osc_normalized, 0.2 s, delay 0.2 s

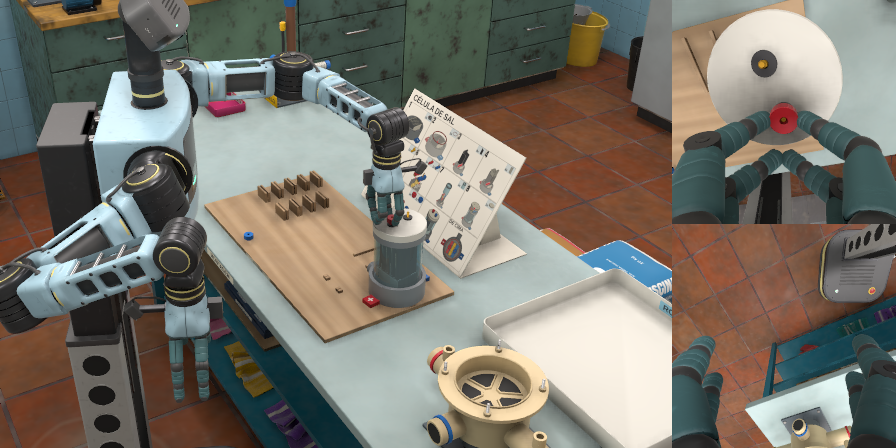R 132 -491 318, 0 0 -100, 0 100 0, 112, tips 19 -66 131, 19 66 131, -19 66 131, -19 -66 131. L 517 56 225, 0 0 -100, 20 -98 0, 19, tips 19 17 131, 19 -18 131, -19 -8 128, -19 5 128. Base. Camera 248 -1570 1248, 8 84 -53, 100 -10 0

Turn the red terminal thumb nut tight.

[0.000, 0.000, 0.000, 0.000, 0.000, 0.000, -1.00, 0.000, 0.000, 0.000, 0.000, 0.000, 0.000, 0.000, 0.000, 0.000, 0.000, 0.000, 0.000, -0.003, -0.026, -0.001, 0.001, 0.000, 0.317, 0.95, 0.000, -0.010, -0.003, 0.000, 0.010, -0.006, 0.000, 0.010, -0.006, 0.000, -0.010, -0.006, 0.000, 0.000, 0.000]
